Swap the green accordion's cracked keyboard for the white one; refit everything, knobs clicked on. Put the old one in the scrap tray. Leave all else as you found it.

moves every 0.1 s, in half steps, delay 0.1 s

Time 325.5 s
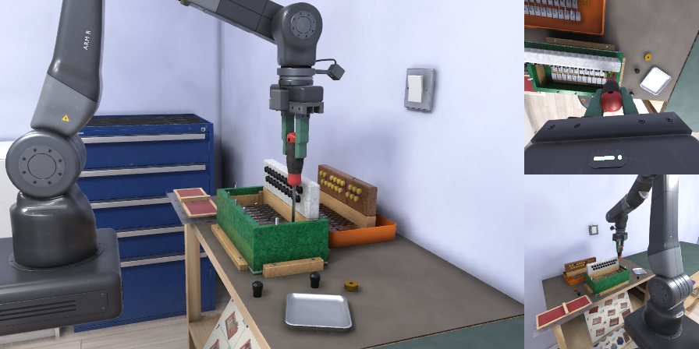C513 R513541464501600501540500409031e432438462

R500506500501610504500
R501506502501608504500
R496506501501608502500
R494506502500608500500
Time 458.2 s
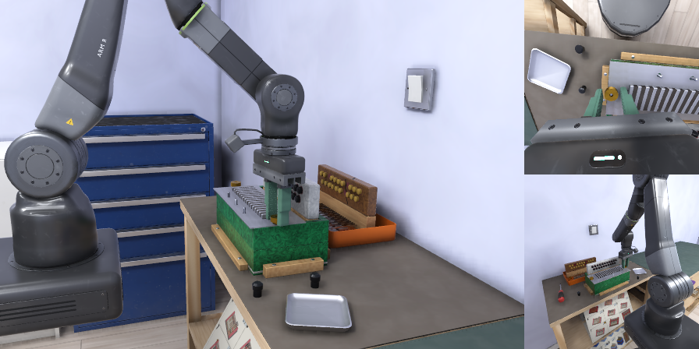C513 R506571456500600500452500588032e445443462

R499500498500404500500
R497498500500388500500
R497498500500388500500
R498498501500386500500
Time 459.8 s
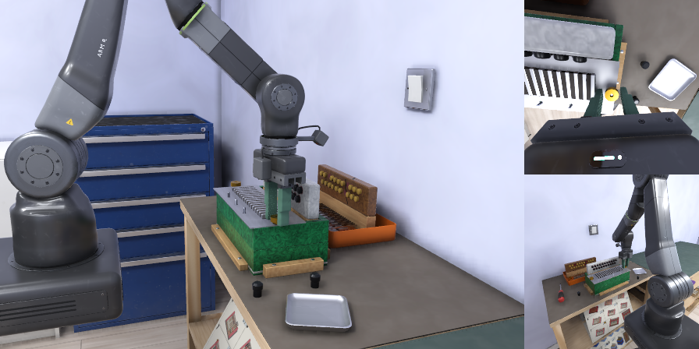C513 R506571456500600500558500419032e445443462

R497500500499388498500
R498498501500386500500
R498498501500386500500
R497498500500388500500
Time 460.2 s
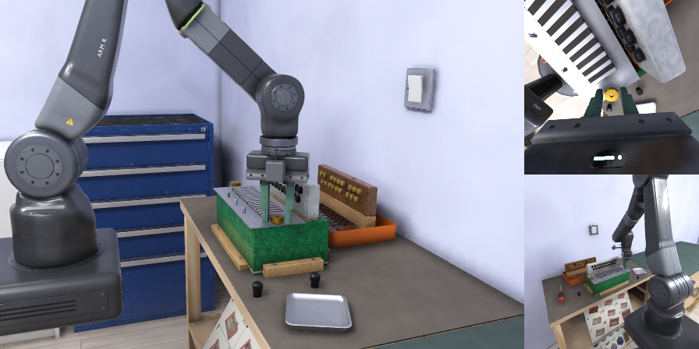C513 R506571456500600500600500491032e445443462

R497498500500388500500
R500500500500386500500
R500500500500386500500
R497498500500388500500
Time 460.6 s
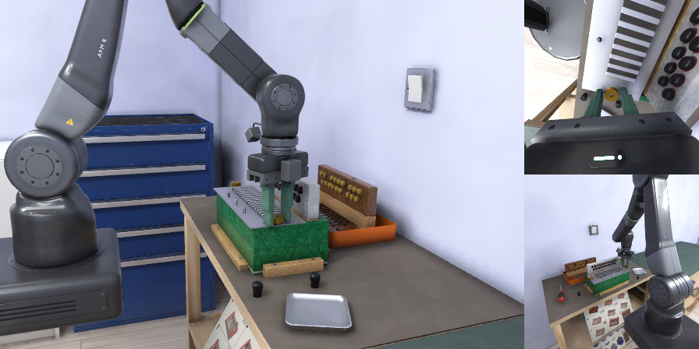C513 R506571456500600500579500562032e445443462

R497498500500396500468
R497500500500434500500
hold
hold
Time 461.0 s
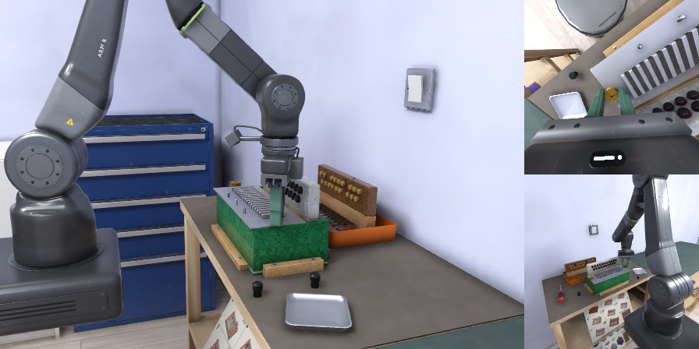C513 R506571456500600500518500598024e445443462

R498498501500508500500
R498498501500548500500
R498498501499590498500
R498498501499610498500
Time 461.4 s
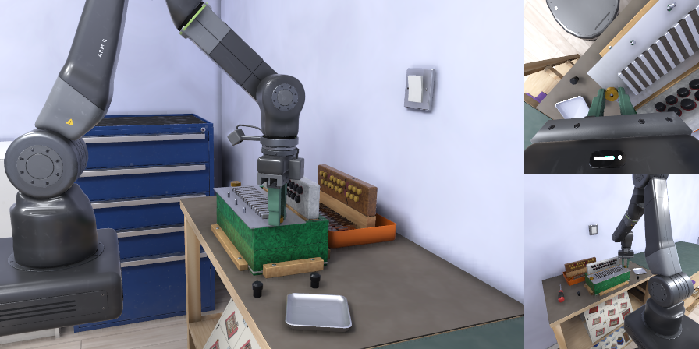C513 R506571456500600500542500591023e445443462

R498498501500612500500
R498498501502612499500
R498498501502614499500
R498498501500614500500
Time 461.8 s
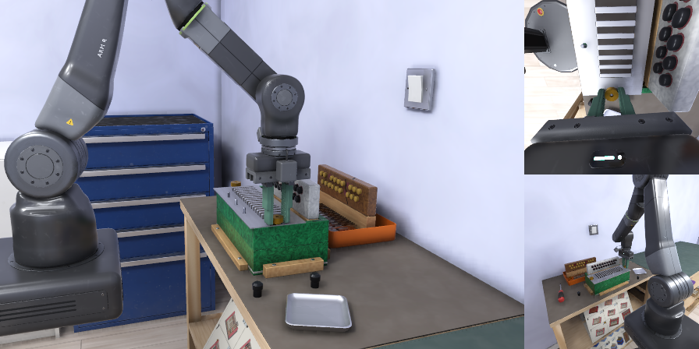C513 R506571455500600500596500528023e445443462

R498498501500614500500
R498498501500614500500
R498498501500612500500
R498498501500612500500
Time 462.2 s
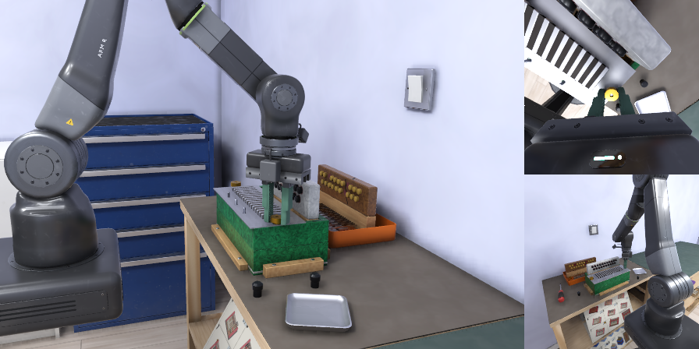C513 R506571455500600500583500445023e445443462

R500498500499614498500
R500498500499614498500
R500498500500612500500
R500498500500612500500
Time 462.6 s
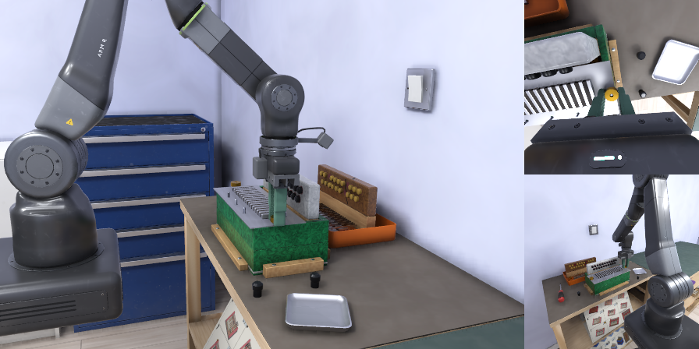C513 R506571456500600500512500401023e445443462

R500498500499612498500
R500498500499614498500
R500498500500614500500
R500498500500612500500
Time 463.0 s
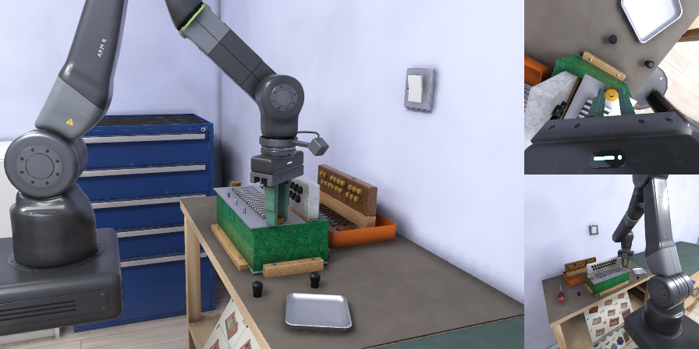C513 R506571456500600500433500426023e445443462

R500498500500612500500
R500498500500614500500
R499498498500614500500
R499498498500612500500
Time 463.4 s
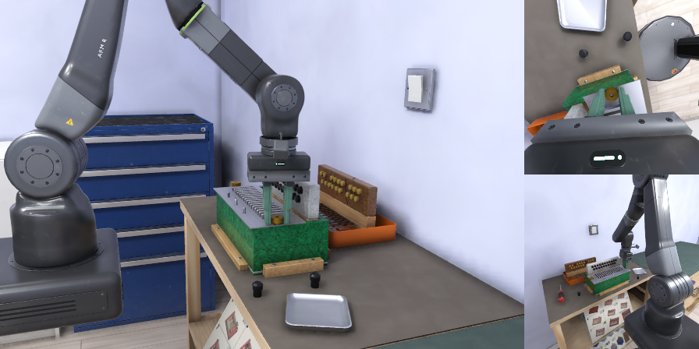C513 R506571456500600500400500503023e445443462

R499498498500612500500
R497498500500614500500
R497498500500606500510
R497498500500566500508
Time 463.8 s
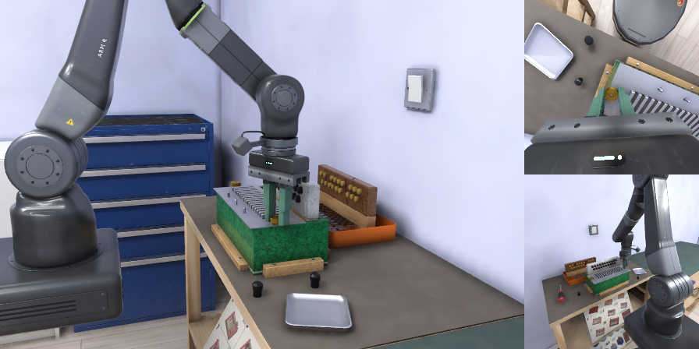C513 R506571456500600500436500577023e445443462

hold
hold
R500500500500500500500
hold
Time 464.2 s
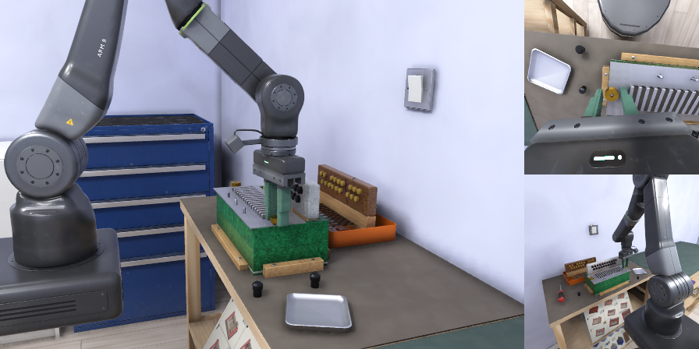C513 R506571455500600500452500588031e445443462

hold
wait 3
R497498500500452500500
R497498500500404500500
R498500501500388500500
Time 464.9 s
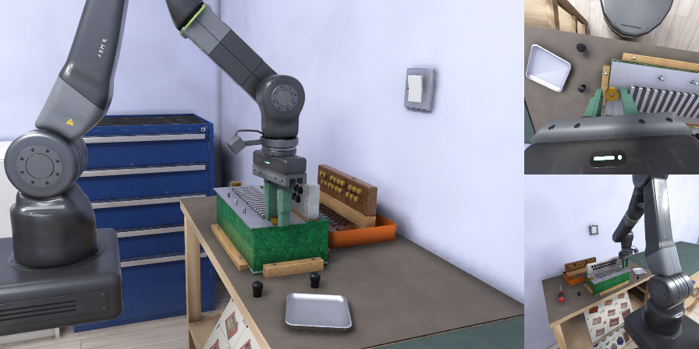C513 R506571455500600500440500580031e445443462

R498500501500388500500
R498498501500388500500
R497498500500386500500
R497498500500386500500
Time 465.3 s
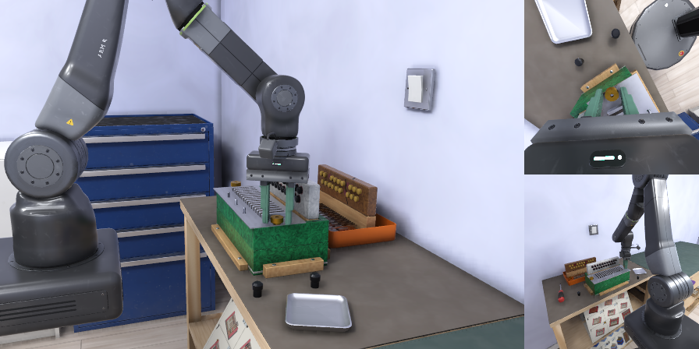C513 R506571456500600500400500508031e445443462

R499500498500388500500
R500500500500388500500
R498498501500386500500
R498498501500386500500
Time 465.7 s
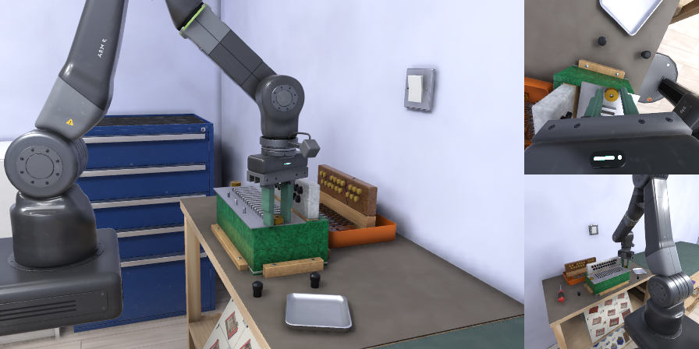C513 R506572455500600500429500429031e445443462

R497500500500388500500
R497500500500388500500
R497498500500386500500
R500498500500386500500
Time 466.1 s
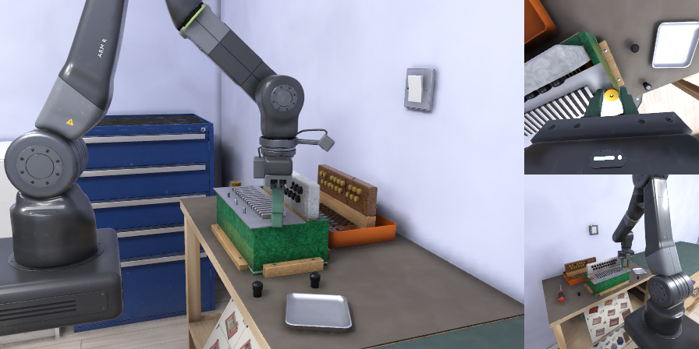C513 R506572456500600500497500400031e445443462

R500498500500388500500
R498500501500388500500
R497500500500388500500
R497498500499386498500
